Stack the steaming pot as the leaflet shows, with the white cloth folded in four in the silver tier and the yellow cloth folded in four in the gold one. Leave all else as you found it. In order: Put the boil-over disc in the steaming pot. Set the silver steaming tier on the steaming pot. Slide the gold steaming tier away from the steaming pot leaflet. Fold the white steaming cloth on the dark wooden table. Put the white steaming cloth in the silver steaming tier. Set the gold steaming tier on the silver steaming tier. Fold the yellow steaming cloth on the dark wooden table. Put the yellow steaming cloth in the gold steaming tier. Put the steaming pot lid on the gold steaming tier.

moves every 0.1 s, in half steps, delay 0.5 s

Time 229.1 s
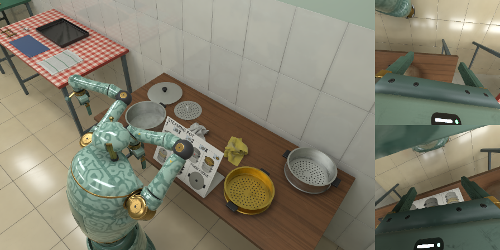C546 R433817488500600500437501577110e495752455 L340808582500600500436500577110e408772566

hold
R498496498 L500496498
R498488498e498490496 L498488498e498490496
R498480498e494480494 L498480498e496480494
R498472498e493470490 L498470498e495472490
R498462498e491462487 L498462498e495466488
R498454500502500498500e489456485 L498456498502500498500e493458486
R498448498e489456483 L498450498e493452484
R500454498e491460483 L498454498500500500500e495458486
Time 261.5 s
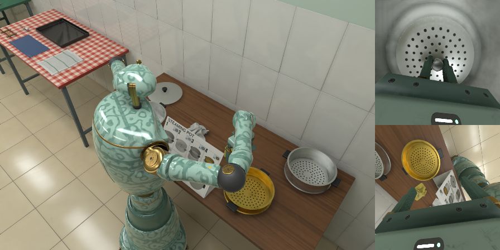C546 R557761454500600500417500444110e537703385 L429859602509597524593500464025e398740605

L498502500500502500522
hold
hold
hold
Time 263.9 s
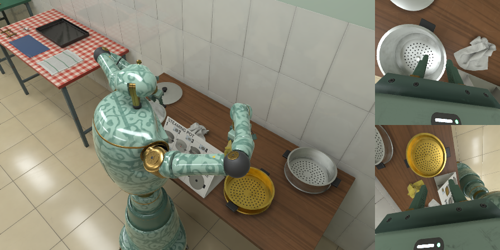C546 R559764467506600494430500428044e542701398 L455809600517595525584500445044e382721597

R511510553497478490500 L602466492503522494500e576530516
R512510555497476490500 L602468492503522494500e582524512
R509510553497476492500 L602468492503524494500e581520508
R509510553497476490500 L601466490503524494500
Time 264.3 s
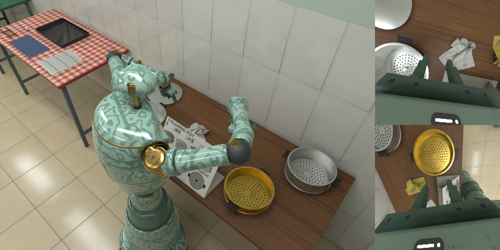C546 R562766479513599491445500417044e545702411 L478802599524594525572500431044e396731605

R511510553497476490500 L601466490503524494500
R510508555499478490500 L602466492503524494500
R510510555499478490500 L602466492503524494500
R510510555501476490500 L601466490503524494500
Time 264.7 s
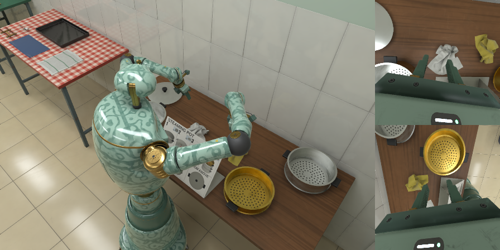C546 R564768491521597491460500408044e547704423 L501795597531592522559499419044e414738609

R509510553501476490500 L601468490501524492500
R511510553501478490500 L601468490501524492500
R510508555501478490500 L600468492503522492500
R509508553499478490500 L596468492503522492500
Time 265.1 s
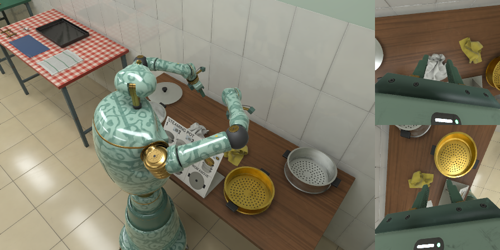C546 R567771503529595493477500403044e547708434 L524788595538591517542500409044e432742609

R509508547501480492500 L588472493501520494500
R506506536501484494500 L566478495501514494500
R504502522501490494500 L542486496502510496500
R501500512502494496500 L518492498
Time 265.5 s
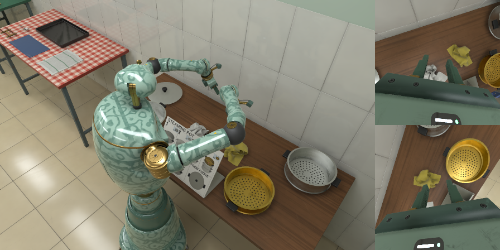C546 R569773515537593498495500400044e546713444 L547780593545589511525499403044e450743604

L504496500
R498498498500500500500
hold
hold
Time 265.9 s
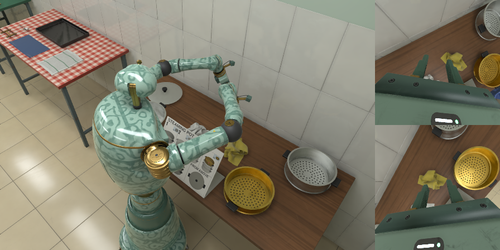C546 R571775525541591503508500400044e544717451 L564775592549587505511500401044e466742597

hold
L498500500
hold
L498500500
hold
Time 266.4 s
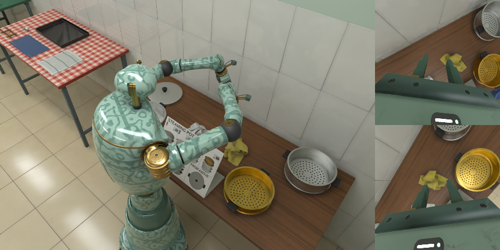C546 R571775526542591504510500401044e544718452 L566774592549587505510500401044e468741595

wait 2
B501497501
B504490502
B506483503
B508477505
B510470506
R500498498 B513464507
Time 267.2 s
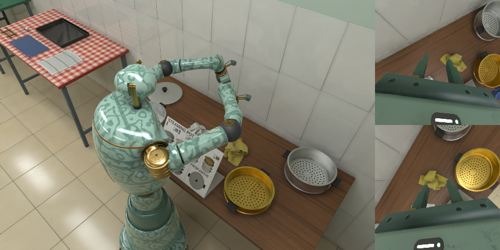C546 R571775526542591504510500401044e544718452 L565775592550587505510500401044e468742595

B515459509
B516454510
B518449510
B520445511
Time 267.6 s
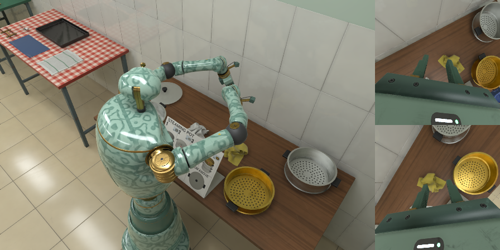C546 R577775521542591505511500401044e549718448 L570775587550587505511500401044e471742590

B521442513
B522439513
B523436513
B523435513
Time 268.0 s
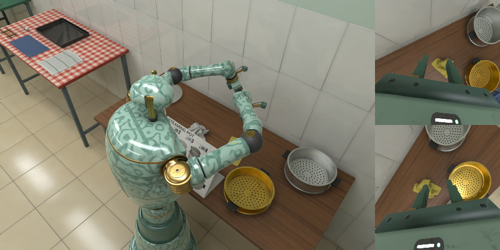C546 R590775510542591506514500401044e563718437 L581775576549587507514500401044e482742577

B523434514
B524434514
B524434514
B523436513
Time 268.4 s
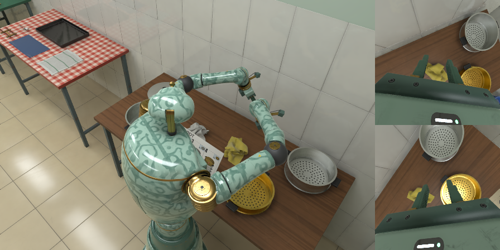C546 R608775496542591508518500402044e583718422 L596775561549587509518500402044e497742559

B522438513
B521441513
B520443512
B519447511
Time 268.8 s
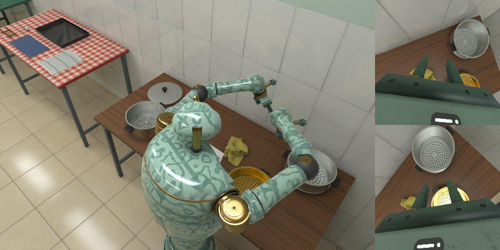C546 R628775480541591509522500402044e607718406 L614775545549587511522500402044e515742539

B517452510
B515457509
B513463507
B511469506
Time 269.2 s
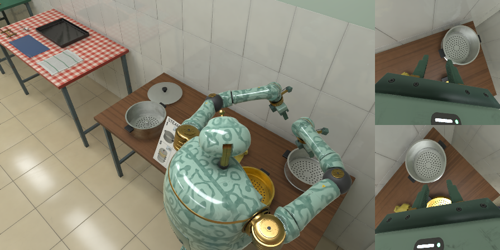C546 R648775467541591511526500403044e630718391 L631775531548587513526500403044e532742521

B509475505
B507481504
B504488503
B502494501
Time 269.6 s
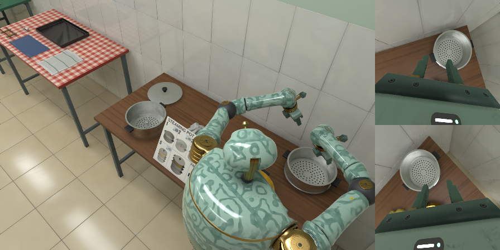C546 R662775458540591512529500404044e649718381 L644775522548587514529500404044e547742507

hold
hold
hold
hold
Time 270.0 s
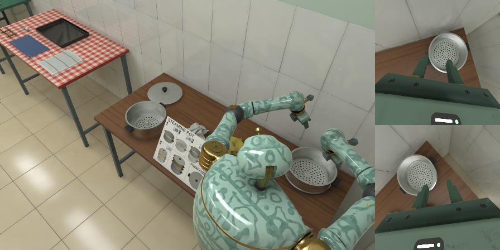C546 R672775453540591513530500405044e659718375 L652775516547587515530500405044e555742500

hold
E488500
E463500
E429499
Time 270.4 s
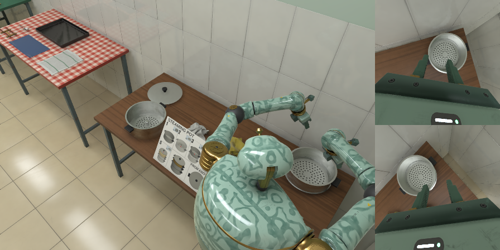C546 R672775453540591513530500405044e660718375 L652775516547587515530500405044e556742499

E397498
E374498
E362498
E365498
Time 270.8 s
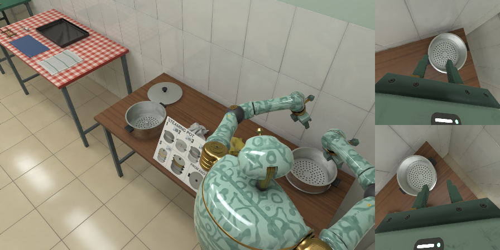C546 R672775453540591513530500405044e660718375 L652775516547587515530500405044e556742499

E381498
E409498
E444499
hold
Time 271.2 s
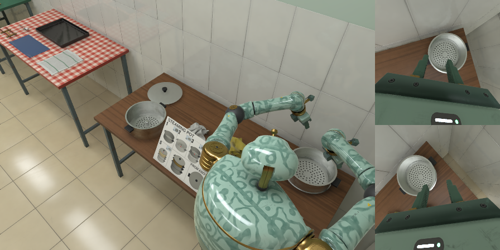C546 R672775453540591513530500405044e660718375 L652775516547587515530500405044e556742499

hold
hold
hold
hold
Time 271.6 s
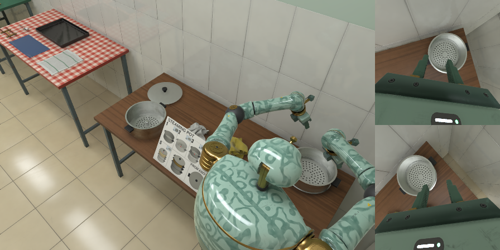C546 R672775453540591513530500405044e660718375 L652775516547587515530500405044e556742499

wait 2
Le496482505
Le494462508
L500496500e492454507
Le496452505
L498498499e493454502
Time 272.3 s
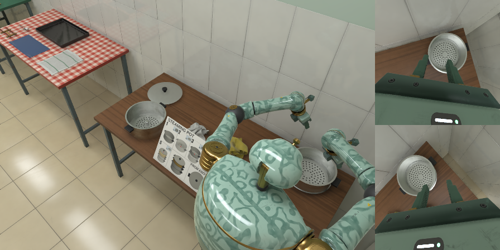C546 R672775453540591513530500405044e660718375 L652775516547587515530500405044e556742499

Le497456500
Le501456498
Le501454496
Le502456494
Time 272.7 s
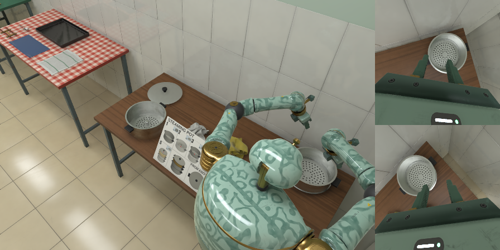C546 R672775453540591513530500405044e660718375 L653775516547587515530500405044e555735501

L500496500
hold
hold
L498500499
